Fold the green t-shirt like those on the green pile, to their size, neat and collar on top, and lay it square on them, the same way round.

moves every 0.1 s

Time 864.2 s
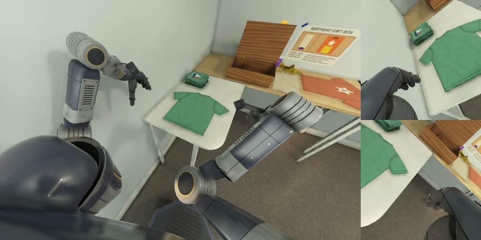C549 R570594322500600500541500591096t515488623i521606624m504606625r487607622l472604602e511591269 L458575355500600500459500409096t515512623i521394624m504394625r487393622l472396602e407585309 E523549

R501500499 L501499498
E491500
R501499498 E469502
L500499499 E438503
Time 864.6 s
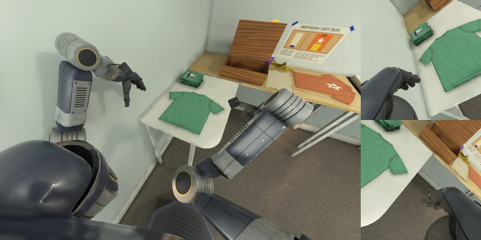C550 R563594327500600500534500594096t515488623i521606624m504606625r487607622l472604602e508591270 L449575352500600500466500406096t515512623i521394624m504394625r487393622l472396602e401585302 E519549

E405505
E379506
E363507
E360507
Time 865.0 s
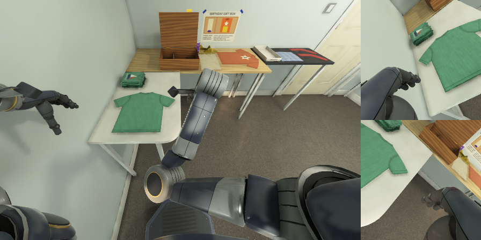C551 R505593346500600500482500598096t515488623i521606624m504606625r487607622l472604602e486590269 L394575311500600500518500402096t515512623i521394624m504394625r487393622l472396602e378585243 E489551

R501500499 E369506
E389505
E420504
hold
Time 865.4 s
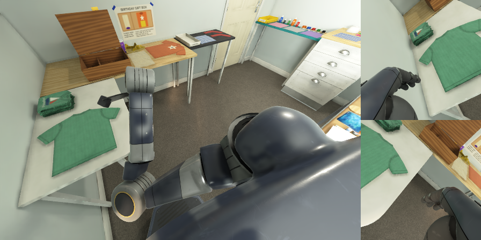C552 R452593337500600500440500580096t515488623i521606624m504606625r487607622l472604602e470590260 L369574256500600500560500420096t515512623i521394624m504394625r487393622l472396602e385584188 E462552

hold
hold
hold
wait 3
E503500
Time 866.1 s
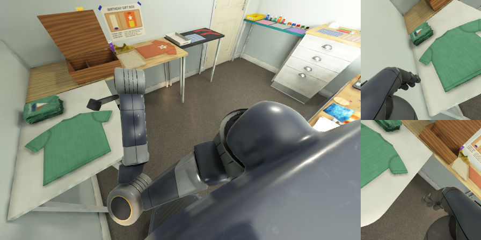C552 R448593335500600500437500578096t515488623i521606624m504606625r487607622l472604602e469590259 L368574250500600500563500422096t515512623i521394624m504394625r487393622l472396602e387584183 E460552

E522501
E553503
E586504
E609505
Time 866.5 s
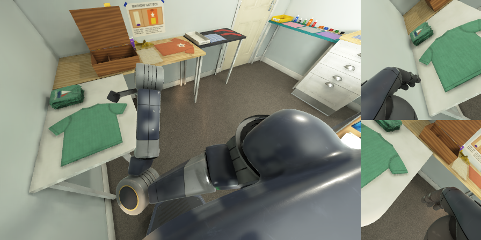C553 R468593343500600500453500588096t515488623i521606624m504606625r487607622l472604602e474590264 L374574275500600500547500412096t515512623i521394624m504394625r487393622l472396602e380584205 E471553

E614506
E601505
E572504
hold
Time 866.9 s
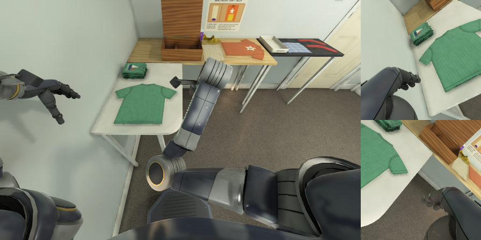C554 R521592346500600500496500600096t515488623i521606624m504606625r487607622l472604602e491589272 L406574325500600500504500400096t515512623i521394624m504394625r487393622l472396602e381583260 E497554

hold
hold
hold
hold
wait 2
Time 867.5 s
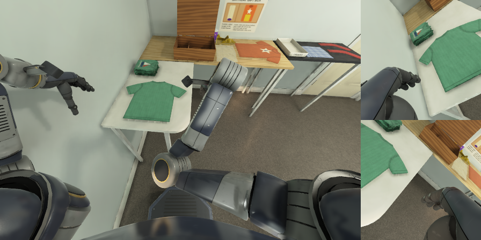C554 R527592344500600500501500600096t515488623i521606624m504606625r487607622l472604602e494589272 L412573330500600500499500400096t515512623i521394624m504394625r487393622l472396602e383583267 E500554

B501498502
B503492508
B507484517
B512476526
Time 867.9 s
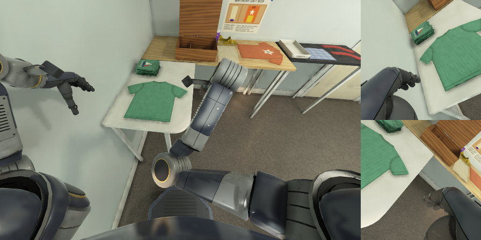C554 R528592345501600500501500600096t515488623i521606624m504606625r487607622l472604602e495589273 L412574331501600500499500400096t515512623i521394624m504394625r487393622l472396602e384583268 E500554

B516468534
B519461541
B522456548
B524451553
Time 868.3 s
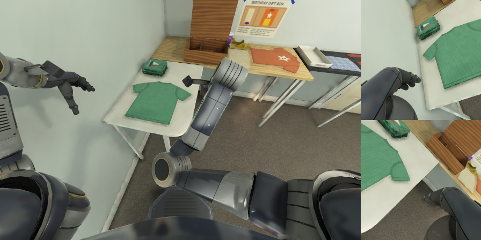C554 R528592345500600500501500600096t515488623i521606624m504606625r487607622l472604602e494589273 L412573331500600500499500400096t515512623i521394624m504394625r487393622l472396602e383583268 E500554

B527447558
B529443562
B530441564
B531440565
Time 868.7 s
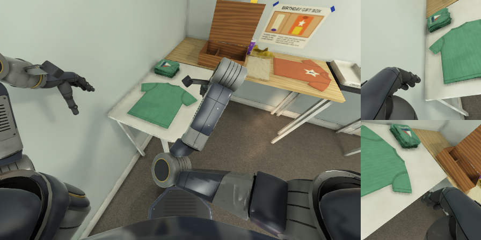C554 R527592345500600500501500600096t515488623i521606624m504606625r487607622l472604602e494589273 L412573331500600500499500400096t515512623i521394624m504394625r487393622l472396602e383583268 E500554

B531441565
B530442564
B528444561
B527447557
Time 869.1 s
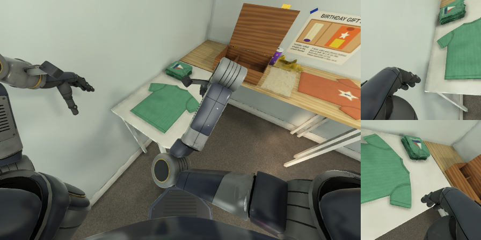C554 R527592345500600500501500600096t515488623i521606624m504606625r487607622l472604602e493589272 L411573330500600500499500400096t515512623i521394624m504394625r487393622l472396602e382583267 E500554

B524452552
B521457547
B518463540
B515470533
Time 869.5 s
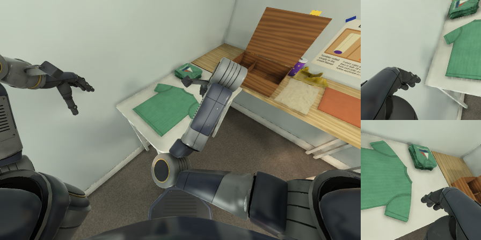C554 R527592344500600500501500600096t515488623i521606624m504606625r487607622l472604602e493589272 L411573330500600500499500400096t515512623i521394624m504394625r487393622l472396602e382583267 E500554

B511478524
B507486516
B503494507
hold
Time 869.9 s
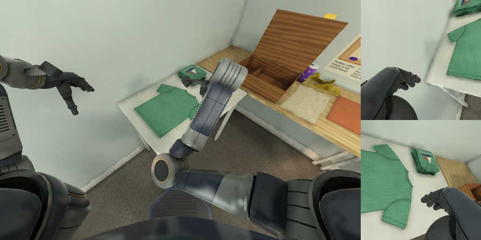C555 R527592344500600500501500600096t515488623i521606624m504606625r487607622l472604602e493589272 L411573330500600500499500400096t515512623i521394624m504394625r487393622l472396602e382583266 E500554

hold
hold
hold
hold
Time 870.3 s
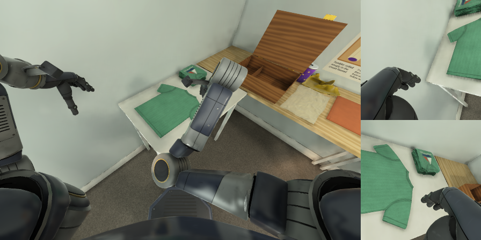C554 R527592344500600500501500600096t515488623i521606624m504606625r487607622l472604602e494589272 L412573330500600500499500400096t515512623i521394624m504394625r487393622l472396602e383583267 E500554

hold
hold
hold
B501499501
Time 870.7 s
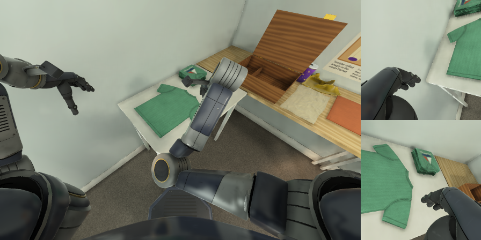C554 R527592344500600500501500600096t515488623i521606624m504606625r487607622l472604602e494589272 L412573330500600500499500400096t515512623i521394624m504394625r487393622l472396602e383583267 E500554

B503494507
B506486516
B510477526
B515469534
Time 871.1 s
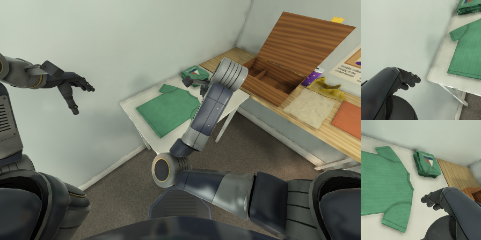C554 R528592345501600500501500600096t515488623i521606624m504606625r487607622l472604602e495589273 L412574331501600500499500400096t515512623i521394624m504394625r487393622l472396602e384583268 E500554

B519462542
B522456549
B524451555
B526447560
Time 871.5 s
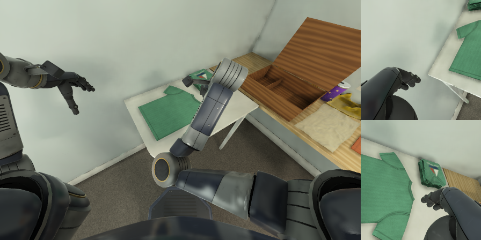C554 R528592345500600500501500600096t515488623i521606624m504606625r487607622l472604602e494589273 L412573331500600500499500400096t515512623i521394624m504394625r487393622l472396602e383583267 E500554

B529444564
B530442567
B531440568
B531440568
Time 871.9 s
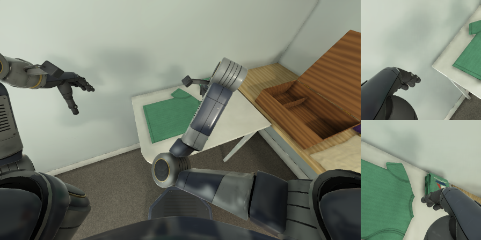C554 R527592345500600500501500600096t515488623i521606624m504606625r487607622l472604602e496589274 L412573331500600500499500400096t515512623i521394624m504394625r487393622l472396602e385583266 E500554

B530442567
B529444564
B527447560
B524452555
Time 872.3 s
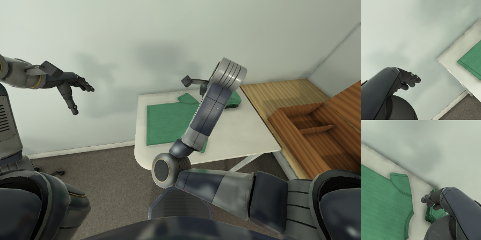C554 R527592345500600500501500600096t515488623i521606624m504606625r487607622l472604602e493589272 L411573330500600500499500400096t515512623i521394624m504394625r487393622l472396602e382583267 E500554

B521458548
B518463541
B514470533
B510478525
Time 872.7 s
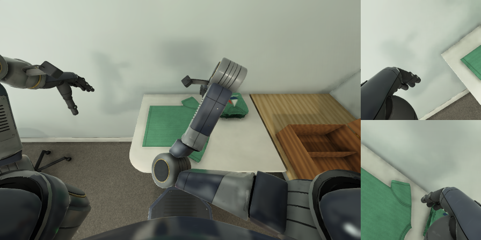C555 R527592344500600500501500600096t515488623i521606624m504606625r487607622l472604602e493589272 L411573330500600500499500400096t515512623i521394624m504394625r487393622l472396602e382583266 E500554

B506486516
B503494507
hold
hold
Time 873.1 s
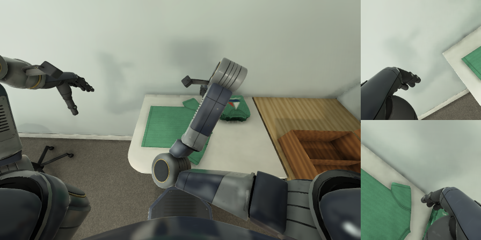C554 R527592344500600500501500600096t515488623i521606624m504606625r487607622l472604602e493589272 L411573330500600500499500400096t515512623i521394624m504394625r487393622l472396602e382583267 E500554

hold
hold
hold
hold
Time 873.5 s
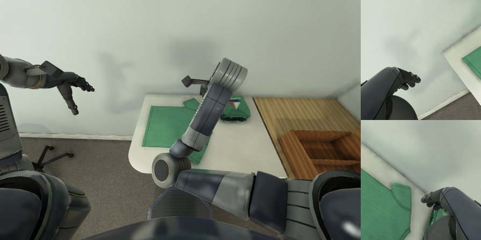C554 R527592344500600500501500600096t515488623i521606624m504606625r487607622l472604602e494589272 L412573330500600500499500400096t515512623i521394624m504394625r487393622l472396602e383583267 E500554

hold
R502500498501501499500e504507499
R504501498502503498500e507513498
R506501498503504498500e510517498
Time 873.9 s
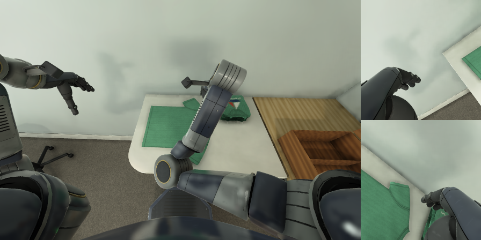C554 R528593344502600501504499600096t515488623i521606624m504606625r487607622l472604602e496592272 L412574330500600500499500400096t515512623i521394624m504394625r487393622l472396602e383583267 E500554

R506502497504504497500e513520496
R505503496505504497500e516523494 L501499499
R505504495505505497500e520526493
R504505494505505497500e524528492
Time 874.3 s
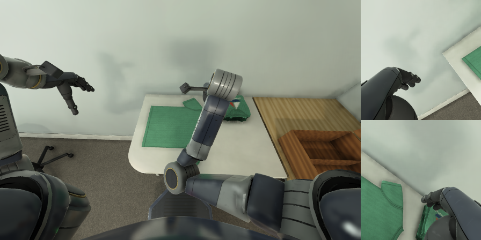C554 R530594343507599508510492599096t515488623i521606624m504606625r487607622l472604602e503602269 L411574330500600500499500400096t515512623i521394624m504394625r487393622l472396602e383583267 E500554

R502507492506504497500e527529490
R500509490506502497500e531530487
R498511488505501497500e534528485
R496514485505500498500e536526483
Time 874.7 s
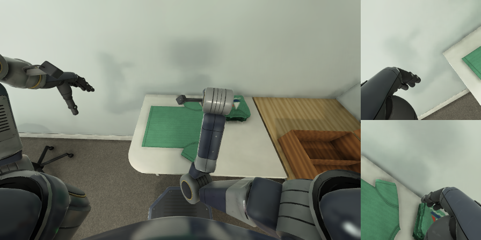C554 R530598340513598516514482598096t515488623i521606624m504606625r487607622l472604602e516615263 L411574330500600500499500400096t515512623i521394624m504394625r487393622l472396602e383583267 E500554

R495518482504500499500e538525481
R493520479502499500500e540521479
R492522476500497501500e541516477
R493524473499496501500e540513476
